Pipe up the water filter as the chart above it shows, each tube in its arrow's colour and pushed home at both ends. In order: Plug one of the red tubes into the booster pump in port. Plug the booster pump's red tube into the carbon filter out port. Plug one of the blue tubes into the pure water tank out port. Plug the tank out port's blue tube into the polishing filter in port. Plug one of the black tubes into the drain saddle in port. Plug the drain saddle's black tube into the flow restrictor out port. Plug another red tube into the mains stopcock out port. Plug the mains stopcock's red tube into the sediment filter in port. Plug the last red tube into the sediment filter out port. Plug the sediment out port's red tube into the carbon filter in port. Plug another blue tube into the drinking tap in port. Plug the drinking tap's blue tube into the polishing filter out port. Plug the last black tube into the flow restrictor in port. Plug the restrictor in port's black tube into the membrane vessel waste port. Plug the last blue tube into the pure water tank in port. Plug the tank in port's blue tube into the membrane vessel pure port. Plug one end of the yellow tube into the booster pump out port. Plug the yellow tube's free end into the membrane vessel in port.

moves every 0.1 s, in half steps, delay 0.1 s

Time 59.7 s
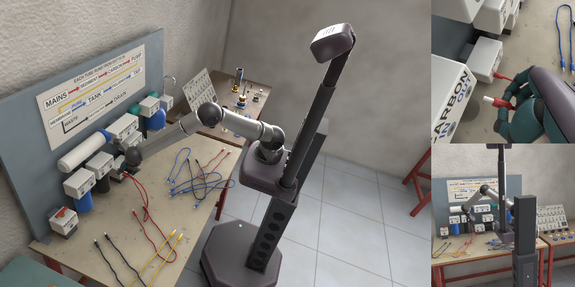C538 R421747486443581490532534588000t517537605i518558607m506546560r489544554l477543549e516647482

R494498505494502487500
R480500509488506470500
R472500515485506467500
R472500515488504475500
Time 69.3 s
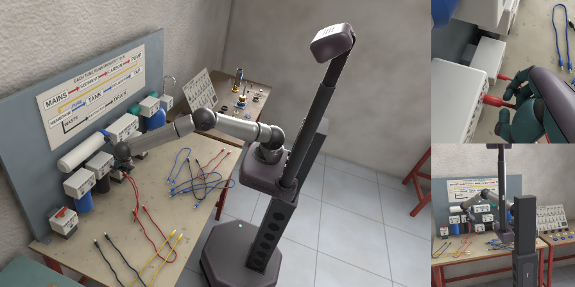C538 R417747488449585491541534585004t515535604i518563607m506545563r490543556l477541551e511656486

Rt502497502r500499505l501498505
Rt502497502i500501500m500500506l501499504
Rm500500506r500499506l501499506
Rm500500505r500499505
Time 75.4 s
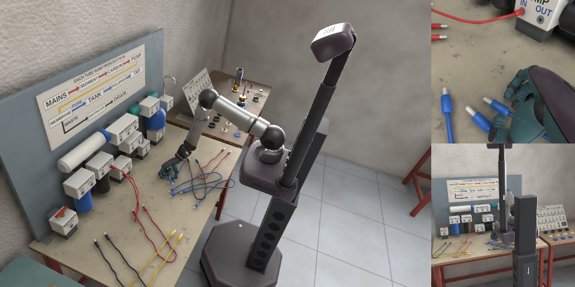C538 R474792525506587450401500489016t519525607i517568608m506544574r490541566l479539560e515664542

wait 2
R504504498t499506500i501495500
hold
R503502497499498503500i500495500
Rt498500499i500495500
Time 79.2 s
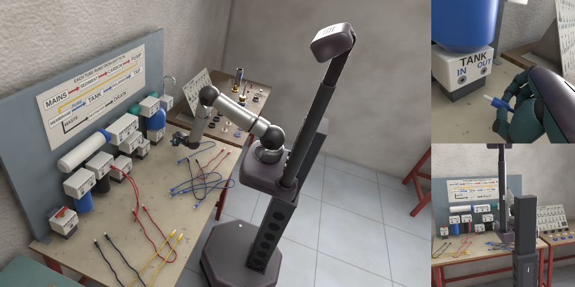C538 R471777596451583528503470595000t519536606i518558609m507545563r489542556l478542551e514660536

R473512574511564499500
R472514555508550498500
R479512532
R490506516502516499500
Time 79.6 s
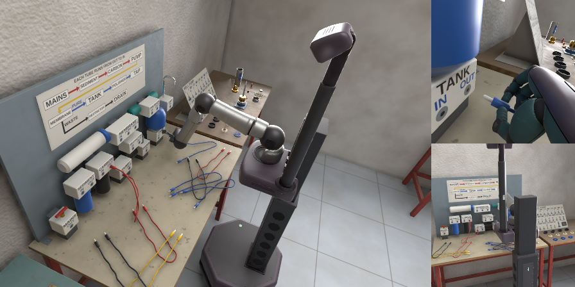C538 R468779606462581545530465589000t519536606i518558609m507545563r489542556l478542551e512669535

hold
hold
hold
hold
hold
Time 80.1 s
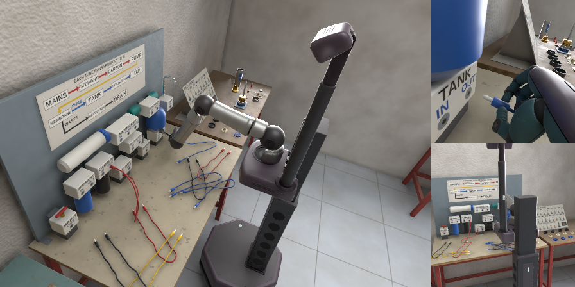C538 R467779607464581546533465588000t519536606i518558609m507545563r489542556l478542551e512670536

R491496504492504484500
R479496507488506470500
R472494511488506470500
R474496510
R480498509496502491500
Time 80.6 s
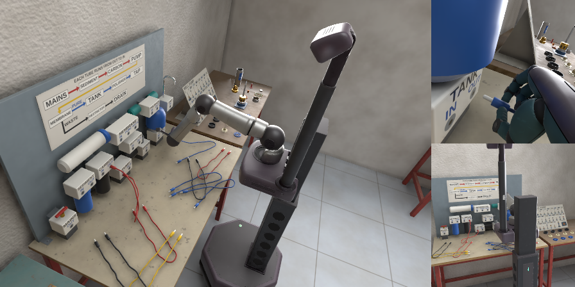C538 R465779608475587543531465589000t519536606i518558609m507545563r489542556l478542551e513670539

R483498506
R485498507
R485498507
hold
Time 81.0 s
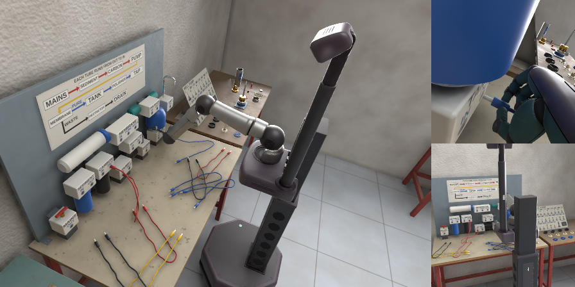C538 R462779609477588542530466589000t519536606i518558609m507545563r489542556l478542551e513672540

hold
hold
hold
R496498502502506504500
R496498502503512505500
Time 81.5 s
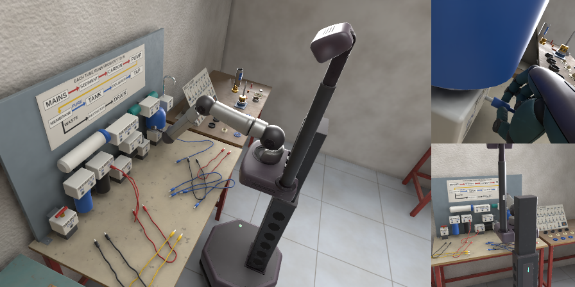C538 R461779610477588542531466589000t519536606i518558609m507545563r489542556l478542551e513673540

R490496502
R486496502
R481496502501504502500
R477496502
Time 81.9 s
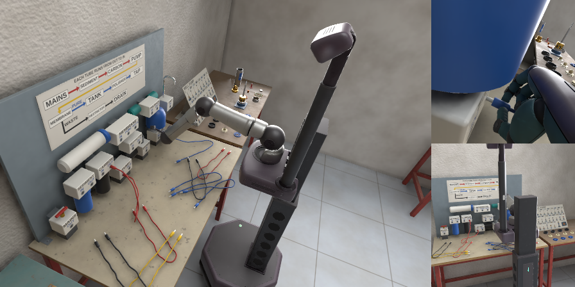C538 R460779610478587544536466587000t517536605i518558609m507545563r489542556l478542551e513675540

R473494504
R475496503
R471494505t505526479r500501500
R469496505
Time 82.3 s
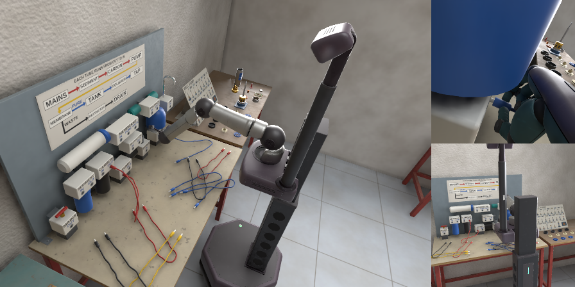C538 R458779610478587544537465586000t516537605i518559608m507545563r489542556l478542551e513677540

R471494505
hold
hold
R478494501
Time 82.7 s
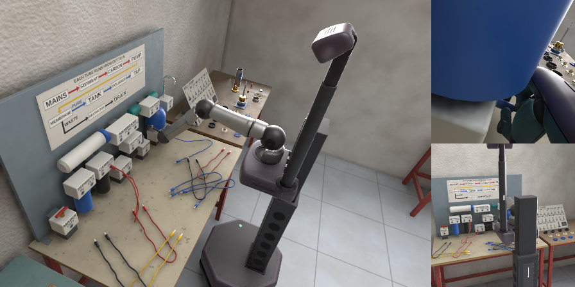C538 R457779611478587544537465586000t513538604i518559608m507545563r490543556l478542551e513678540

hold
hold
R489496501500500500500t508522487i507470479
R496498502t502507496i502488495
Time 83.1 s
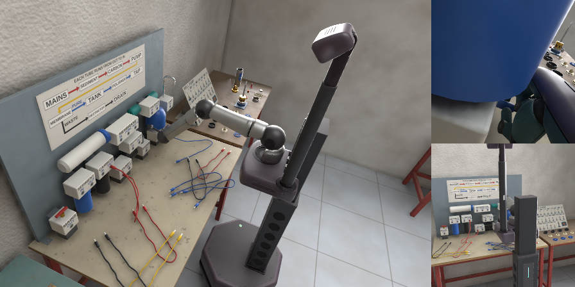C538 R457779611478587544537465586000t512538604i518559608m507545563r490543556l478542551e513678540

R500500500t500499500i500501500
R504502498501500502500t500497500i499503500
R513502494505500511500t501495500i500505499
R527500492509500520500t503493502i500504499m500499505r500498503l501498503
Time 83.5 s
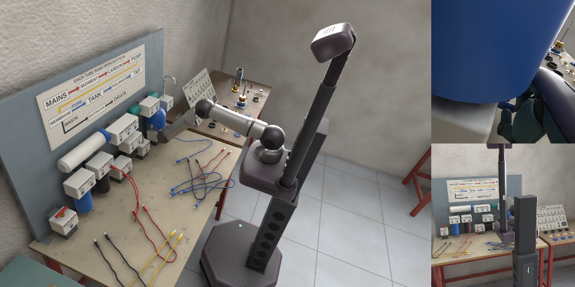C538 R457779611477586545538466586004t512535604i518563609m507545563r490543556l478542551e512678540

R541496488509500520500t504495502i500503499m500499506r500497504l500499503
R543494489m500500506r500498506l500499504
R535496490t503500501i500499500m500500506l500499502
Rm500500505l501498504
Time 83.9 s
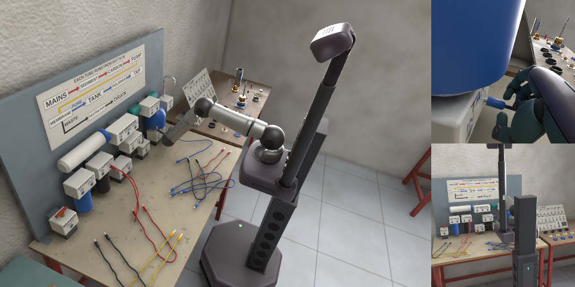C538 R462779609470582548541466584010t516530606i518565608m507544570r490540562l478541555e512674538

Rm500499504r500500502
Ri500499500r500500502l501499503
Rr500500502
Rr500500502l500500502
Rt500504500i500495500m500500501r500500502
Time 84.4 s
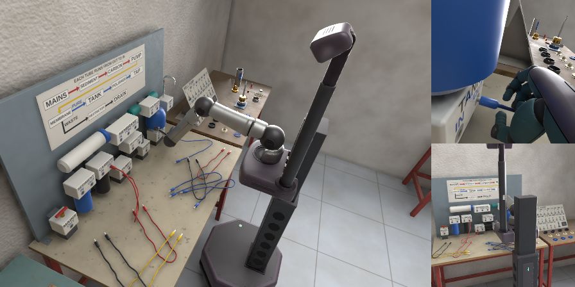C538 R463779609470582548541465584008t518530607i518564608m507543574r490540565l479539559e512673538

hold
Rt500504500i501495500
Ri501495500
R503498501498498501500t500502500i501495500
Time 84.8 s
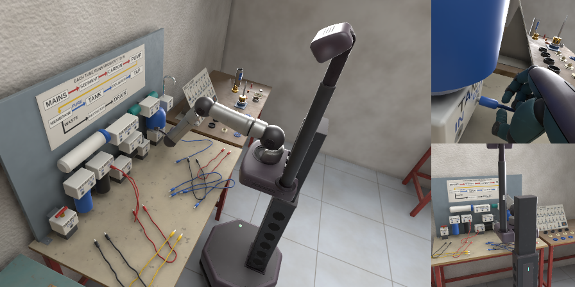C538 R463779609470582548541465584001t518535607i519558608m507543574r490540566l478539560e512673538

Ri500495500
Rt500502500i500495500
Rt500503500i501495499
R498500501500502500500t500503500i501495499
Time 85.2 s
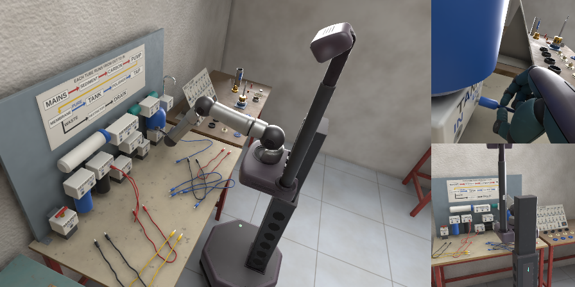C538 R464779609469582548541466585000t518536607i519554609m507543574r490540566l478539560e512673538

R494498501t500505499i500499499
R487498501t500501499i500498499
R482498504t502514491i503486490m500500498r500500498l501500498
R478496506t504525481i506476480m500500497r500500497
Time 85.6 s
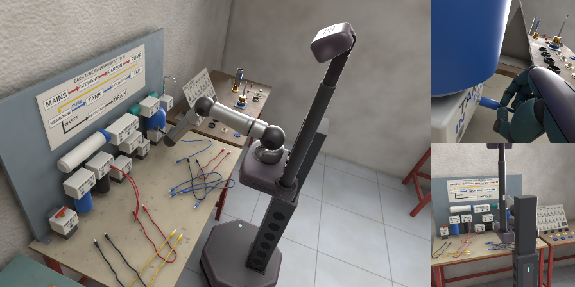C538 R463779609470583548541466584000t517537607i519554609m507543574r490540566l478539560e512674538

R476494505t506532471i508470470m500500497l501501497
R472492506t506531472i508471471m500500497r500500497
Rt506530473i508471472m500500497r500500497l501501497
Rt506529475m500500497
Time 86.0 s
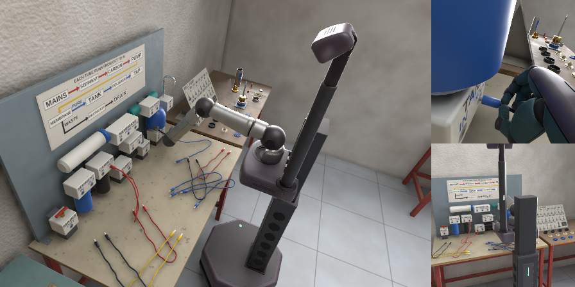C538 R462779609471583548542466584000t517542605i519555607m507543570r490540562l479540556e512675538

Rt506527475m500500497r500500497l500500498
R477490506m500500497l500500498
Rm500500497r500501497l500500498
Rm500500497r500501497l500501498
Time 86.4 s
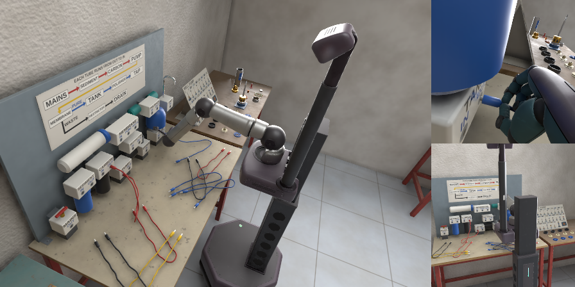C538 R462779609471583548542466584000t517542605i519556607m507543566r490540559l479540554e512675538

Rm500500497l500501498
R474490505m500501498r500501498
R471490505l500501499
Rm500501499r500501499l500501499
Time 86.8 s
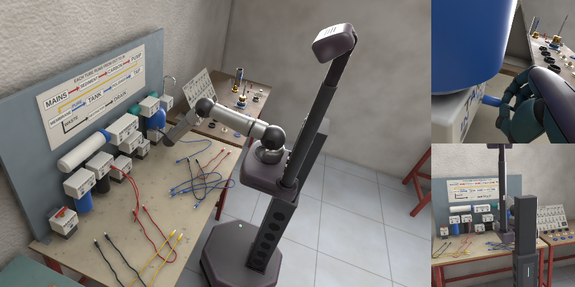C538 R462779609470583548542466584000t517543604i519556606m507544563r490542557l478541552e512675538

Ri508468474r500501499
Rt506526476
hold
Rr499501500
hold
R483492506t506526477i507470477
R491496504t504518485i505476484m500500502r500499502l500499501e499498494
R502496499498500501500t501501498i501495497m499499507r500499504l501499503
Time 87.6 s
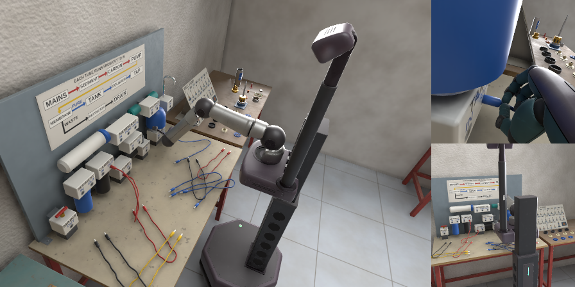C538 R461779609470583548542466584000t517543604i519556606m507545563r490543556l478542551e512675538

R508490494t500485501i499510501m499500508r500498508l501498507
R516480486497500499500t500484502i498514501m499499509r500499505l501499504
R533464471498488501500t500482502i498514501
R557452456495474503500t500493501i499507500r500500502l500500502
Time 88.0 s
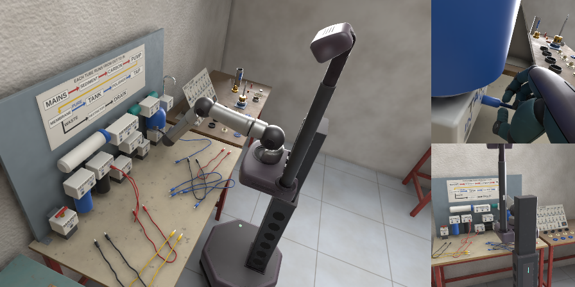C538 R462778608470583547541467585011t517529606i518566607m506543572r490541563l478540557e512671537

R568448442491454504500t500499500i500501500
R574456431486440504500i500498500r500500502
R573470424482432504500r500500502l500500501
R569482420478428501500
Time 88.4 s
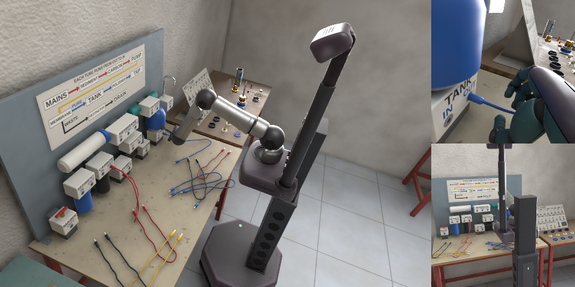C538 R470770600458583536521470593016t517525606i517569607m506543574r490541565l478540558e514654532

R562490416478426499500r500499501
R556496417478424499500l501499501
R549502416477422498500
R545506417479420497500
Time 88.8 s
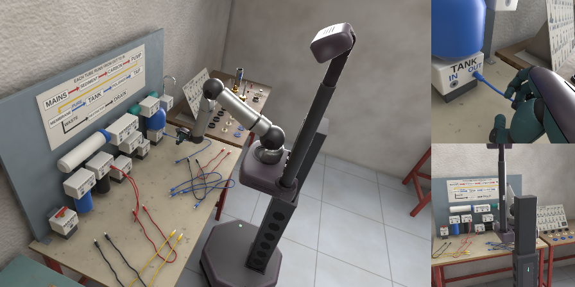C538 R479769587450586509485481597015t517525606i517569607m506543574r490540566l478539559e523645541

R542510419480420496500
R542514423480420496500
R536524426481422493500
R533532434482424491500
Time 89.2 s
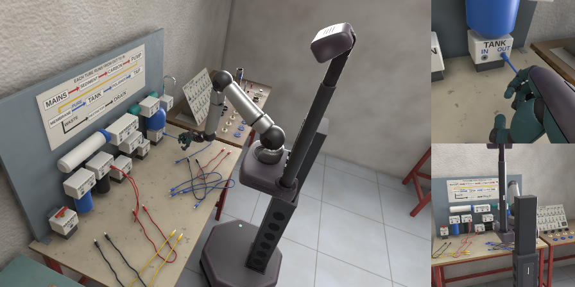C538 R486771573455587480447491584015t517525606i517569607m506543574r490540566l479539560e533643554

R527542448487436491500
R519544465492450493500
R513534481
R507520490497484499500
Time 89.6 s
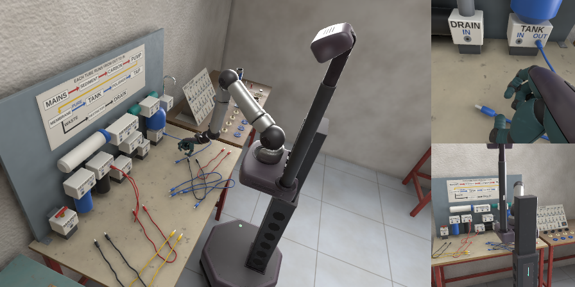C538 R490777565469587462423500563015t517525606i517569607m506543574r490540566l479539560e537647562

hold
hold
R500500500500498500500
hold
